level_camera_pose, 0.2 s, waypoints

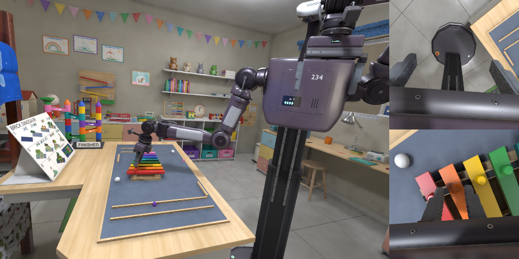R -265 401 945, -27 96 3, 12 0 99, 30. L 333 -39 505, 0 100 0, -90 0 43, 110. Base. Camera 484, 2 20 98, 100 -10 0
R434600486473596503512500599030 L583490376500600500410500543110 B500500500

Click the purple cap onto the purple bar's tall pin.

R438598477471595508525500597030
